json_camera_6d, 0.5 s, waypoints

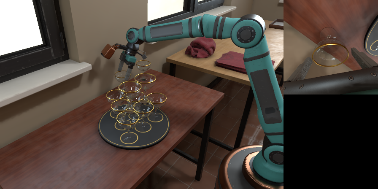R -108 -119 1276, -34 87 35, 39 47 -79, 110. Camera 1428, -1 -86 -52
{"arm": {"position": [-0.108, -0.119, 1.276], "rotation": [0.855, 0.135, 0.501, 0.389, 0.473, -0.791], "gripper": 0.110}}

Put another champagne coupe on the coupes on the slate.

{"arm": {"position": [-0.115, -0.099, 1.283], "rotation": [0.854, 0.136, 0.501, 0.389, 0.473, -0.791], "gripper": 0.110}}
